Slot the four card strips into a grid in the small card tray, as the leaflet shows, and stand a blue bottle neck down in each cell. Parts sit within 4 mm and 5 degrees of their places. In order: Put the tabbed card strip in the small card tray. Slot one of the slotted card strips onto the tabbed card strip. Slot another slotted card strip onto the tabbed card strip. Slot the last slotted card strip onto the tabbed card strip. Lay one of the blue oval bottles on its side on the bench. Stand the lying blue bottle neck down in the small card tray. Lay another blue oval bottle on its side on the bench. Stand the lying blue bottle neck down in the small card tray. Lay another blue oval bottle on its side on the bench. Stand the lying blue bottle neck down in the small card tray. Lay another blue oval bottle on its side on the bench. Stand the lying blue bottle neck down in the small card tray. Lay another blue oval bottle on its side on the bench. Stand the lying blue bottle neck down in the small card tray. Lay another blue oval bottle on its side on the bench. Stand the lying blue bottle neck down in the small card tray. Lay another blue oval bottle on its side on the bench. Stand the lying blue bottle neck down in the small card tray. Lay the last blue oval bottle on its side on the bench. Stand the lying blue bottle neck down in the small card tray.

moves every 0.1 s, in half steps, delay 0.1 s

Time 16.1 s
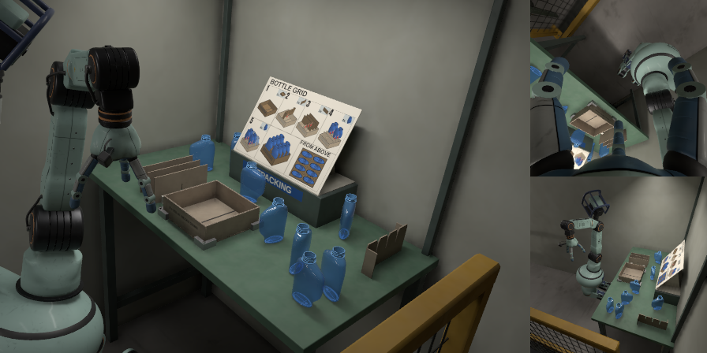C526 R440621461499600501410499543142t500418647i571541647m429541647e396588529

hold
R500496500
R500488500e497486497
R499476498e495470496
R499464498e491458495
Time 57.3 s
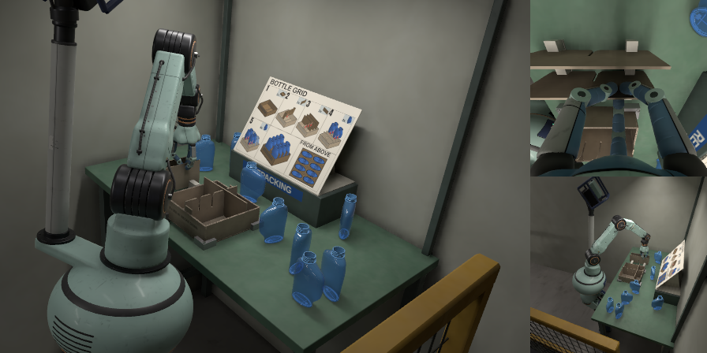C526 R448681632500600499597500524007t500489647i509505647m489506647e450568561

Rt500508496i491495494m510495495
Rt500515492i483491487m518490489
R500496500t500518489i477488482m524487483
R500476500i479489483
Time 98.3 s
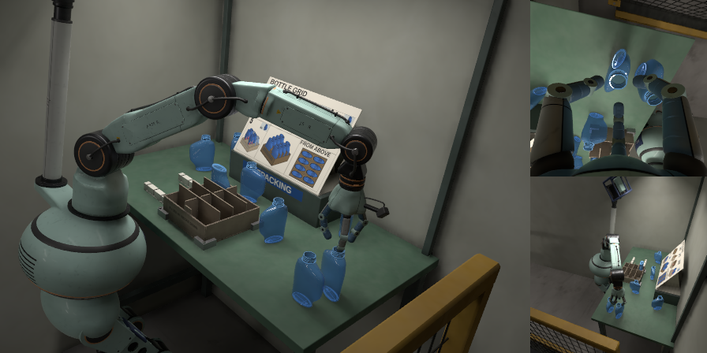C526 R564663503499600500409499460048t500468646i528516647m472516646e483586531

R500538500t500504500i495497499m504498500
R500526500
R500514500t500504500i495497499m504498500
R500506500t500504500i496498500m504498500
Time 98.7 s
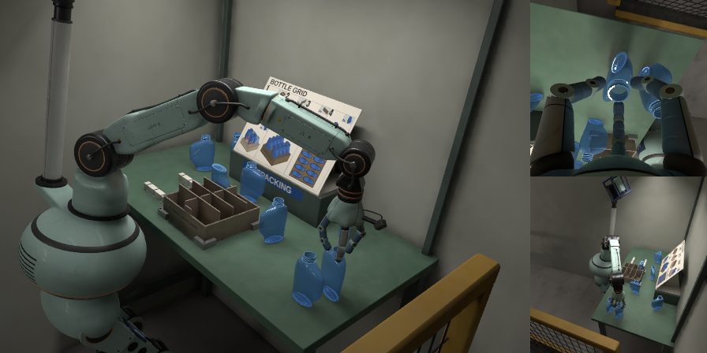C526 R564670503499600500408499460041t500471646i524514646m475514646e484588531

Rt500504500i496498500m504498500
Rt500504500i496498500m504498500
Rt500504500i496498500m504497500
Rt500504500i496498500m504497500
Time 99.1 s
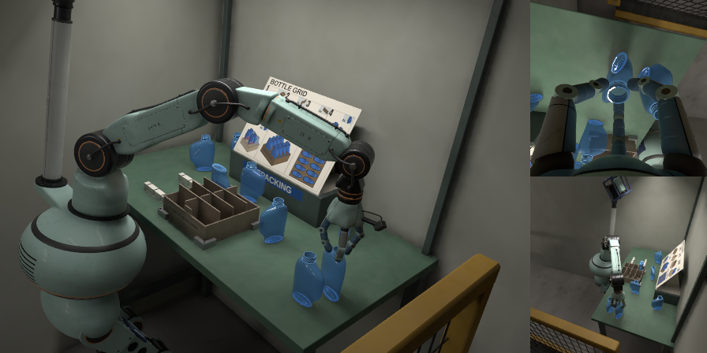C526 R564670503499600500408499460031t500476646i520511646m480512646e484588531

Rt500499500i501500500m501499500
Rt500502499i496498498m504498498
Rt500506497i492495496m508495496
R500496500t500508497i490495496m509495496
R500474500
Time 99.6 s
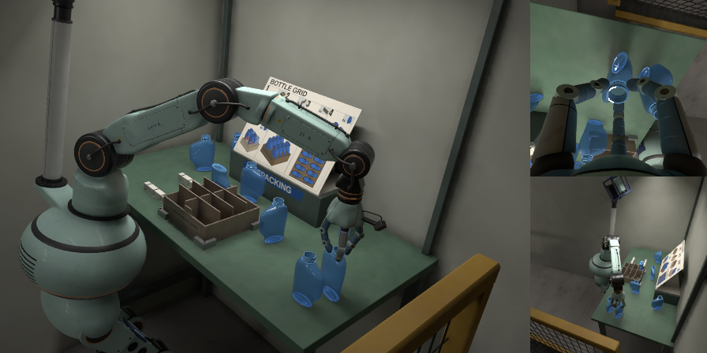C526 R564670503499600500408499460028t500477646i518510646m481511646e484588531

R499446504
R495418517502494504500
R487406531503484511500i491495496m509495496
R470434549503462523500t500507497i491494495m509494495
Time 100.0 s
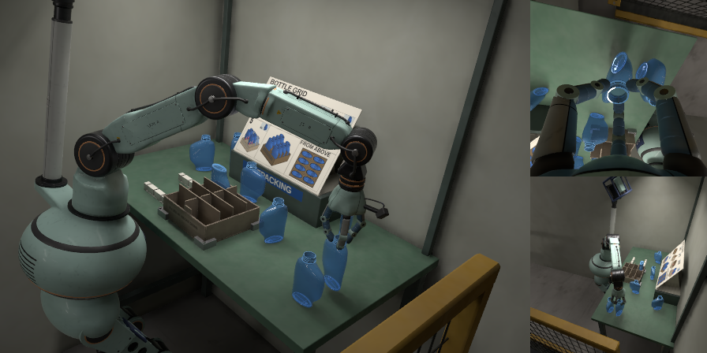C526 R564659505498600501409498459027t500477646i518510646m482511646e483586532

R454476558504438531500m510494495
R448508550507426534500t500508497
R447522535509422534500m509495496
R448528523512418534500
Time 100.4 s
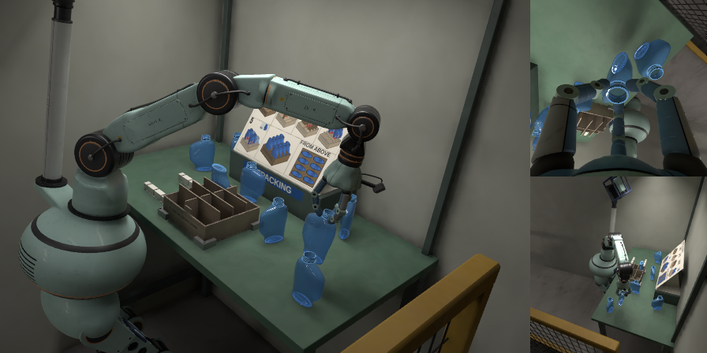C526 R555651515479598499434485427027t500477646i518510646m482511646e483585537

R450528516515420534500
R452528510518422533500
R453526506519422535500
R455524501524424536500
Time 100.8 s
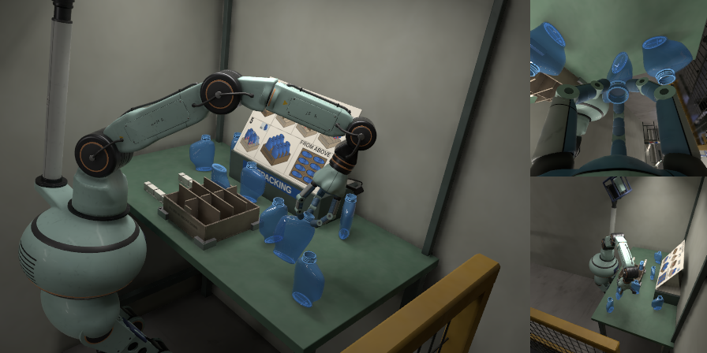C526 R543657519459591491491486401027t500477646i518510646m482511646e484586541

R458522498525426537500
R462522497527426539500
R463522495531428540500
R464522494532432542500
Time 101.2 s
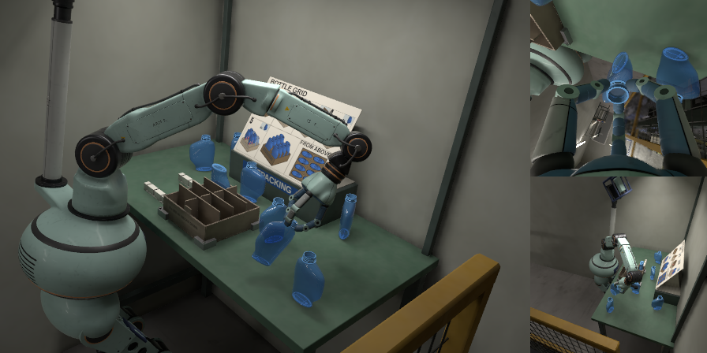C526 R533661518444580479547509412027t500477646i518510646m482511646e486587545

R466520492535434544500
R470522491537436546500
R471524489537438548500
R474526492538442550500
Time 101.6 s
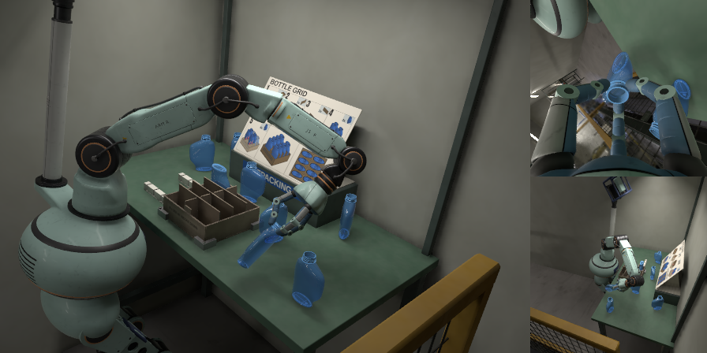C526 R526666516433567467573548451027t500477646i518510646m482511646e488590547

R476530491541444553500
R478540488541446555500
R480552489541450555500
R484572491534462546500
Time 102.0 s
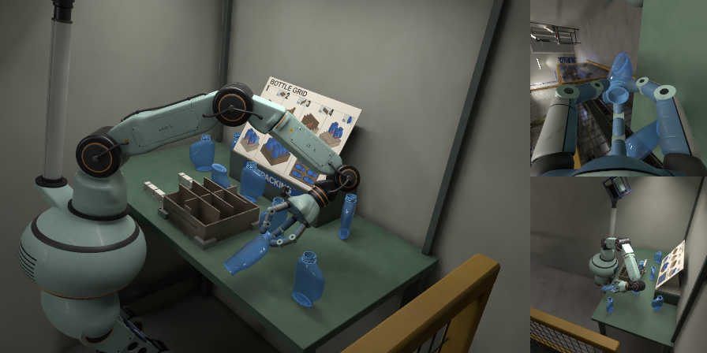C526 R520672513426551455557582500027t500477646i518510646m482511646e491597550

R488586492524474533500
R500576500512486517500
R512560508
R513550512500500500500i491495496m508494496
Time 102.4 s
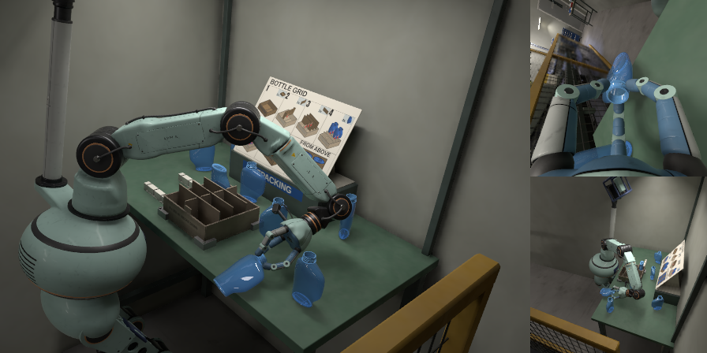C526 R518688512424541449531591526027t500477646i518510646m482511646e496609551

R509542508
R504524504m509492495
R501508501
hold
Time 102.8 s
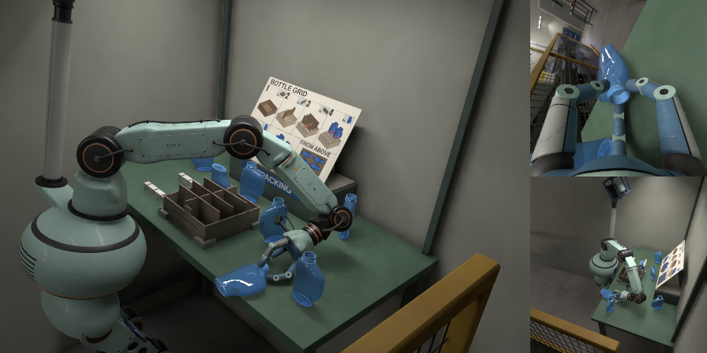C526 R520696514424540449531592526027t500478645i517510646m481512646e498618551

hold
R500500500t500504499i496498498m505496497
R500498500t500500501i499500500m501500500
Rt500498500i502501500m498501500
Rt500497500i502501500m498501500
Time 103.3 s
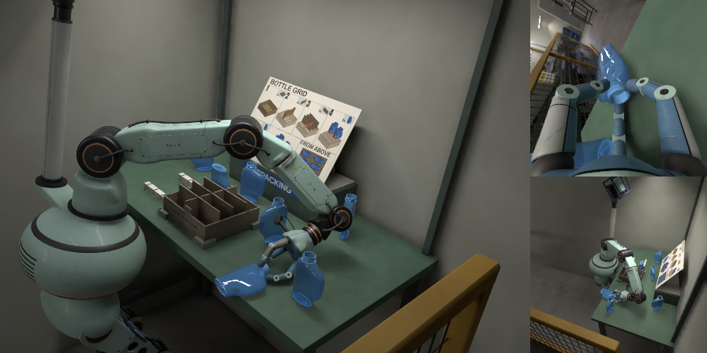C526 R520696514424540448531592526029t500477646i518511646m480512647e498618551

hold
hold
Ri502501500m499500500
Ri503501500
R500496500t500499501m499500500
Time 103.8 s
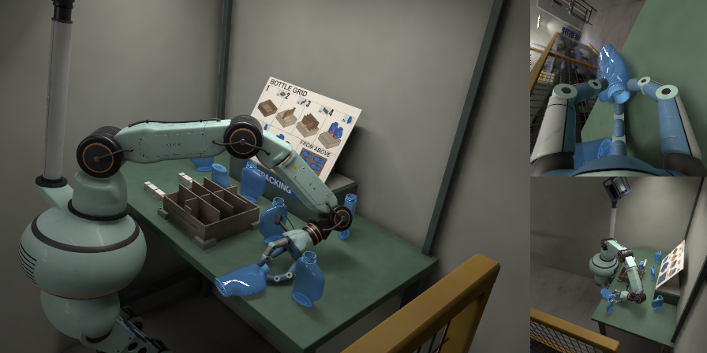C526 R520696514424541449531591526033t500475646i520512646m478513647e498618551

R503476503500500497500i502501501
R502456507498504490500t500493501i506504501m494503500
R483448506496512472500t500488500i511507500m489506500
R460452501494520451500i510506500
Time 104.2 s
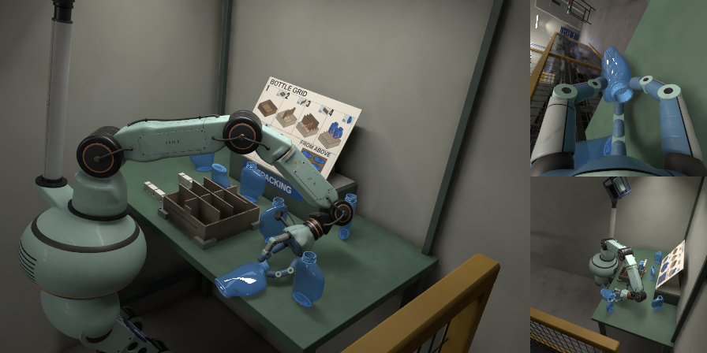C526 R520691515425543449535590525039t500472647i524513647m476514647e497613552

R450460497494526439500
R447468494497532436500
R447476492500538436500
R446480490504540438500
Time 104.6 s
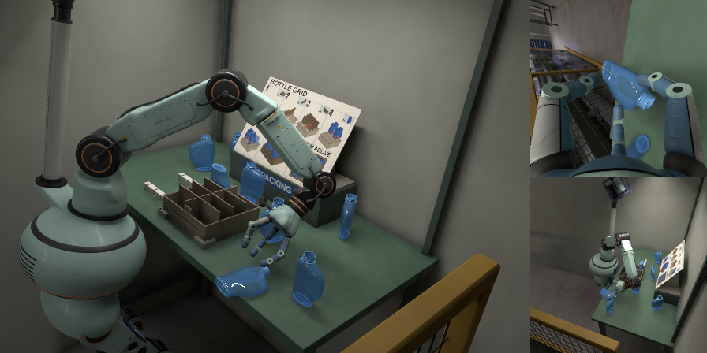C526 R511684514440569459571569512060t500462647i533519647m467519647e483583550

R446484487508542439500
R446486485513544443500
R447490483515546446500
R450494480520546447500
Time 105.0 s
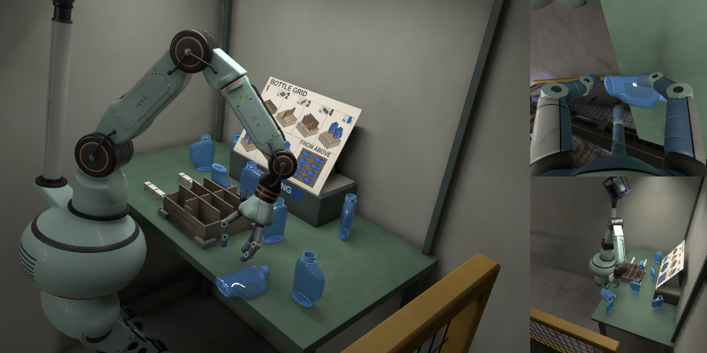C526 R500681512467592478594530487061t500462647i533519647m466519647e462562547

R453498477525546450500
R457502476528544453500
R461504474533544457500
R464506474536544459500
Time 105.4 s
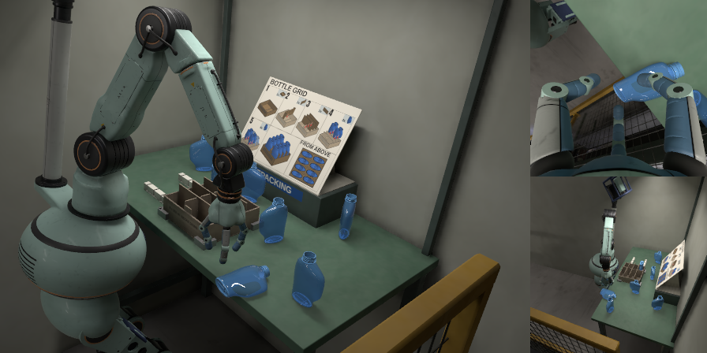C526 R490681509500600501590500457061t500462647i533519647m466519647e445552542

R471510473538542459500
R477512472543538461500
R481514471547536462500
R485516472548534463500
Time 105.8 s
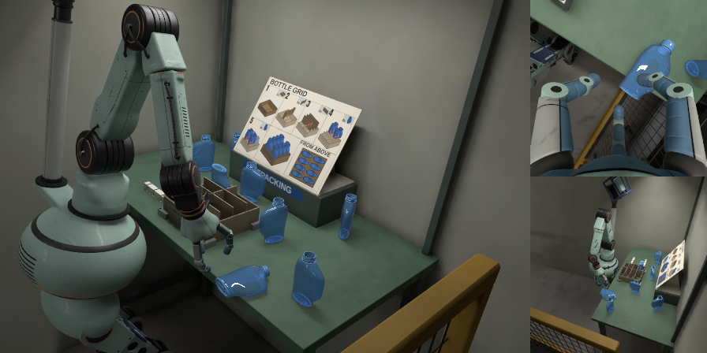C526 R484682504533591524570493429061t500462647i533519647m466519647e441552530

R488518472550532465500
R491518472553530467500
R494522475557526469500
R497524477560522471500
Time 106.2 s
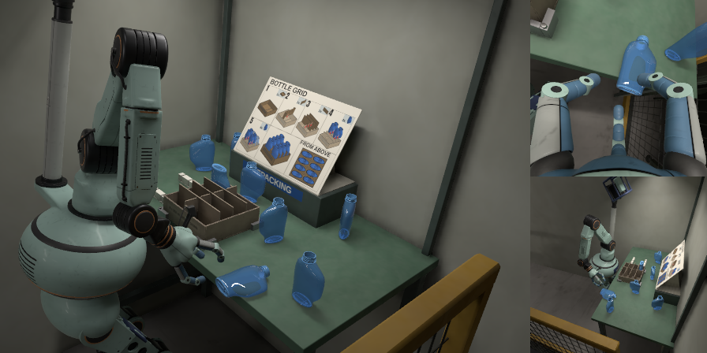C526 R483685499563566542550507414061t500462647i533519647m466519647e441563504

R501526476561518473500
R504528479564516476500
R509532481562512478500
R514534485558508483500
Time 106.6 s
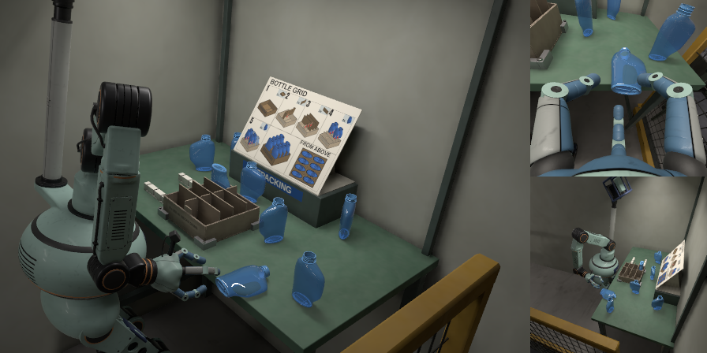C526 R483689494579529554542538418061t500462647i533519647m466519647e439586478

R515536492542504487500
R516532498527502492500
R511520500514502497500
R506510500507502498500
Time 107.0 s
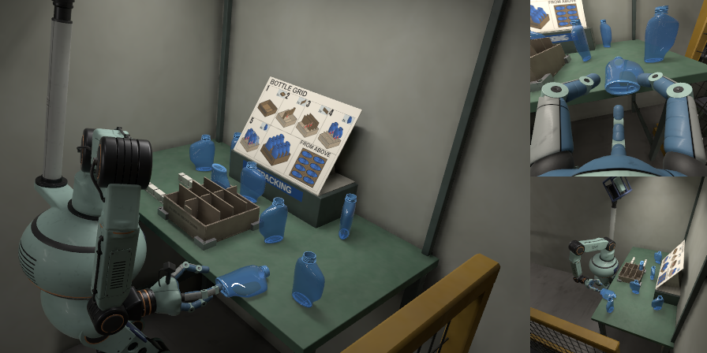C526 R487696492583503556544559432061t500462647i533519647m466519647e443608468

hold
R500502500500500500500
hold
hold
hold
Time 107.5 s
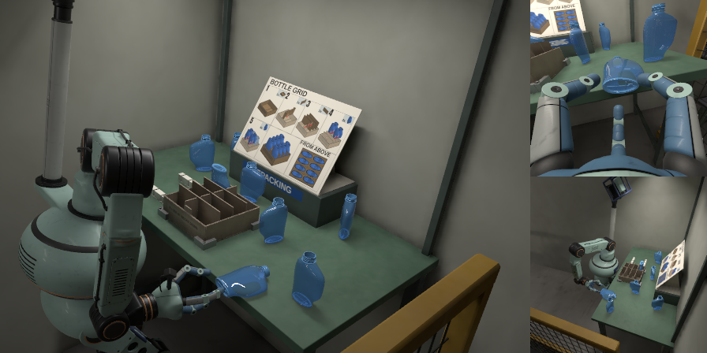C526 R487697491583501555544561434061t500462647i533519647m466519647e443610467

R517504505499494501500
R533506509499488501500
R537506516500490500500
R532502519t500505500i496497500m505497500
R520500514500498500500
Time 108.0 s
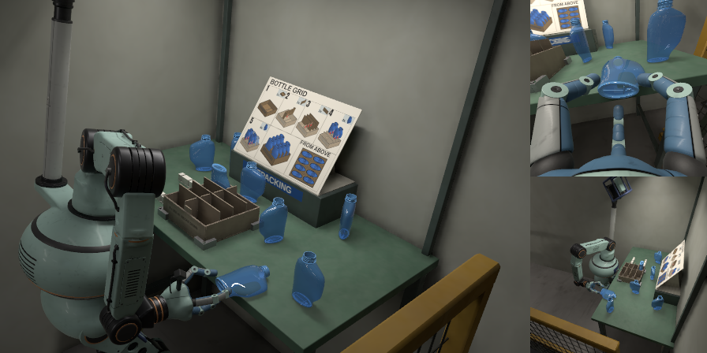C526 R493698494580501560547561436061t500462647i533519647m466519647e449611470

R512500508t500505500i496497500m505497500
Rt500505500i495498500m505497500
Rt500505500i495498500m505497500
Rt500505500i496498500m505497500
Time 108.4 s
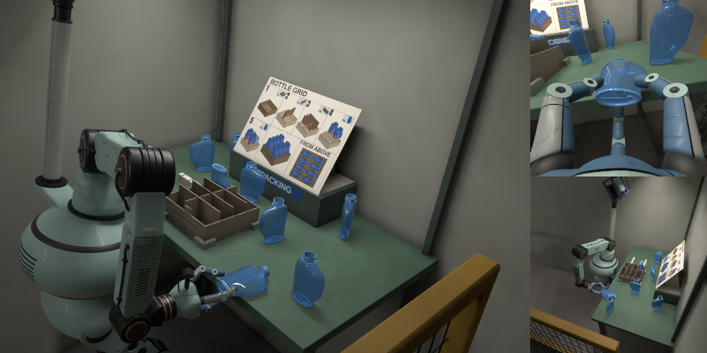C526 R496698496579501561548561437049t500468647i529516647m472516647e452611471

Rt500500499i500499500m505497500
Rt500499500m505497500
Rt500504499i495498498m504498498
Rt500509498i490496497m507496497
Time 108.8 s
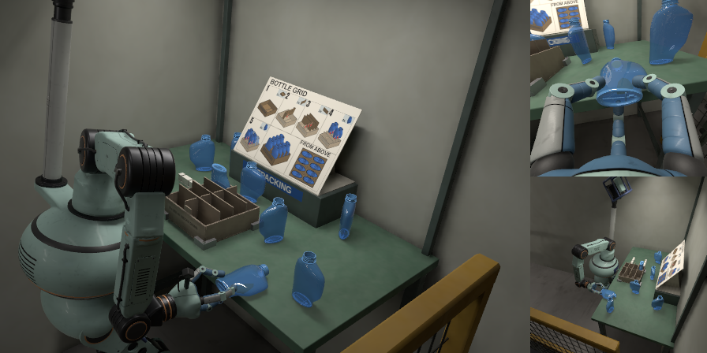C526 R496698496579501561548561437043t500469646i527515647m476514647e452611471

Ri489495497
R500496500i491495497m508495496
R501476501
R504450504499500501500i494498498
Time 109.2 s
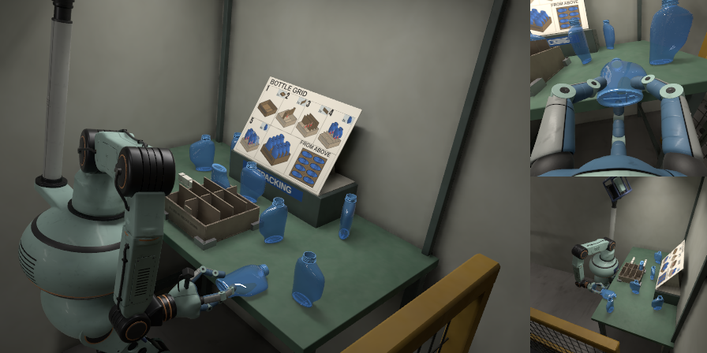C526 R496698496579501561548561437039t500473646i524513646m476514647e452611471

R516424518495500506500t500503499i497501500m506495498
R528406532489500512500t500504499m507495498
R532402539481500520500i495500499m508494497
R531402543475498526500t500505498i494499498m510492496
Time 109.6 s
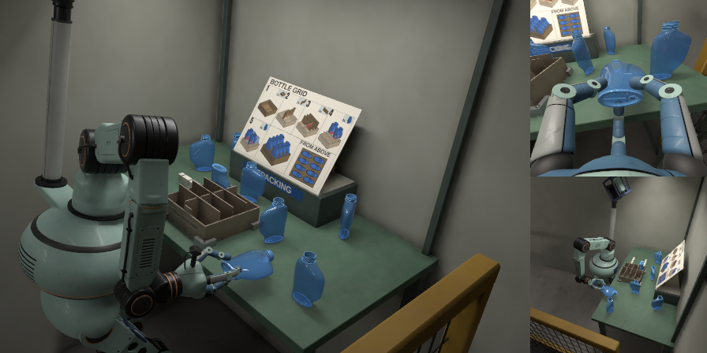C526 R499683499579508561545560434039t500473646i524513646m476514647e452593480

R527404547473498529500
R524410553470498532500i494500498m509493496
R523414557470498532500
R522418562471498531500
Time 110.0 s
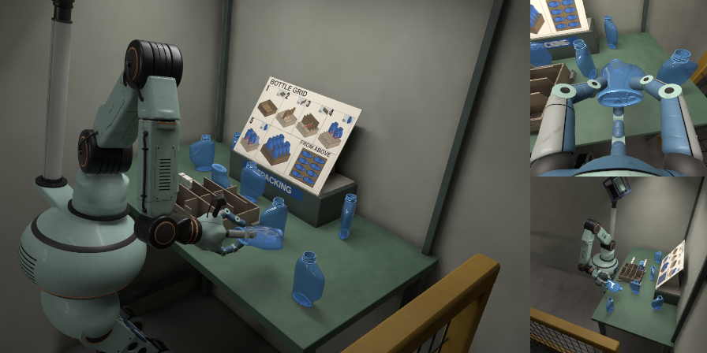C526 R505664509574537557533554422038t500473646i523513646m476514647e447562510

R518420569471498531500
R516424576471496533500
R511430585471496533500
R508434590471496531500
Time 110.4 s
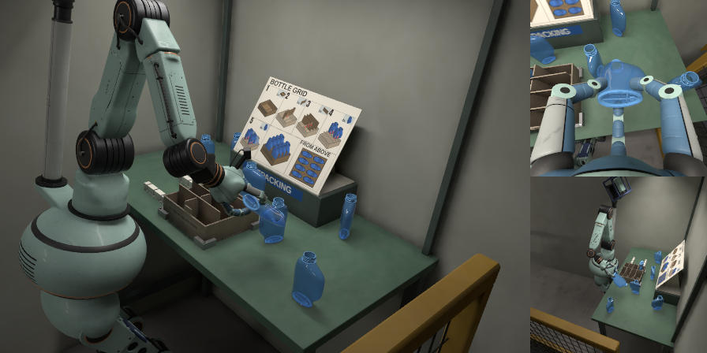C526 R508648524560565547523542412038t500473646i522513646m475514647e431547544

R503440599473496529500
R499446606473494532500
R492458613473494532500
R485470621473494532500i496500499
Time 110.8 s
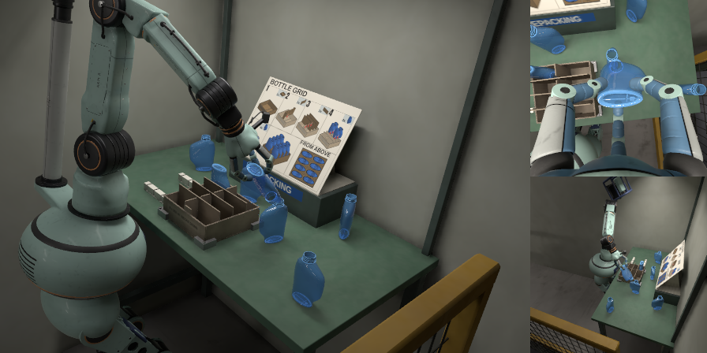C526 R508636544541586532518526405038t500473646i522513646m475514647e413544560

R475484625474494533500
R468500621474492533500
R468520610476492535500
R467534596477492533500
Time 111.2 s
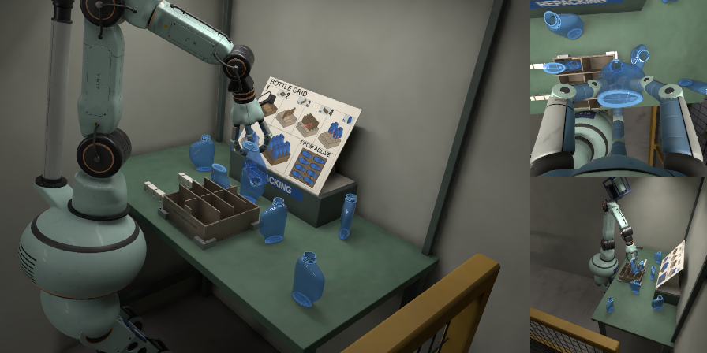C526 R503632570518598513519509402038t500473646i523513646m475514647e409544558

R476538566484494523500
R488536539492496514500
R495524517
R497514509i496501499
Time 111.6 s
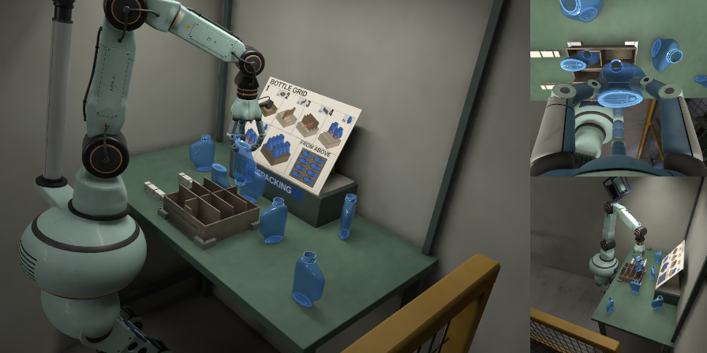C526 R498639585501600499523499403038t500473646i523513646m475514647e420545560

R497506503501500501500
hold
hold
hold
